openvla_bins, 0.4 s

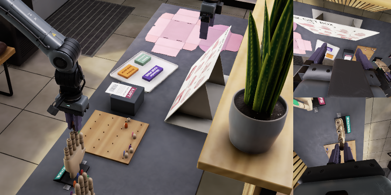R -239 92 1374, -3 77 64, -94 -24 24, 15. L 229 -260 1575, -3 77 63, -35 58 -73, 94. Base. Camera 1163, 3 -77 -63

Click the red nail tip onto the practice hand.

129 133 136 127 129 130 0 128 128 128 128 128 128 255 128 128 128
